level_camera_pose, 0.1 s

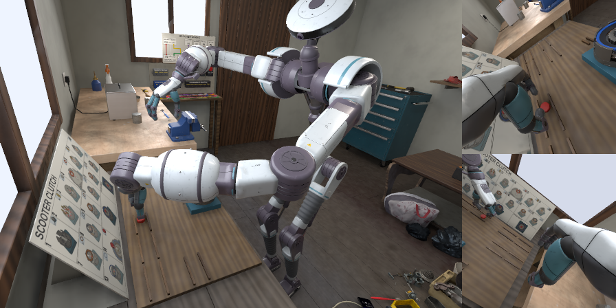R -271 361 1102, 0 100 -1, -85 0 -53, 80, tips 21 8 153, 30 108 155, 6 108 154. L -282 592 705, 3 100 -4, 45 -5 -89, 23, tips 24 -28 133, 25 -89 135, 8 -54 93. Base. Camera 647, 3 44 90, 100 -8 0
R432590525500600499415500447080t500500500i500500500m500500500 L430648426503600496545495411023t500500500i500500500m500500500 B500500500

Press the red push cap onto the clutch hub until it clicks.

R432590525500600499415499447080t500499500 L430652426502600496545495411023t500500499
